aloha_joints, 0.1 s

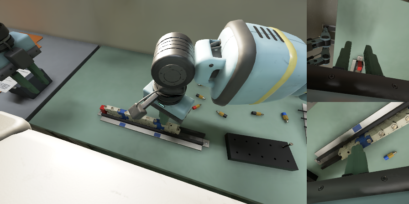R joints 121 7 -90 107 94 -89 119, 378 47 81, -1 1 -100, 34 94 1, 0. L joints 114 89 -67 129 102 -105 -49, 340 409 156, 0 0 -100, 100 -1 0, 26. Torso joints 390. Base. Head 17 54. Camera 190 22 433, 56 17 -81, 30 -95 0
[1.996, 1.558, -1.173, 2.259, 1.784, -1.824, -0.850, 0.24, 2.119, 0.123, -1.569, 1.861, 1.632, -1.555, 2.084, 0.00, 0.390, 0.000, 0.000, 0.000, 0.302, 0.949]

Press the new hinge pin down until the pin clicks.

[1.997, 1.555, -1.172, 2.261, 1.785, -1.826, -0.846, 0.24, 2.155, 0.213, -1.556, 1.926, 1.672, -1.562, 2.060, 0.00, 0.390, 0.000, 0.000, 0.000, 0.301, 0.947]
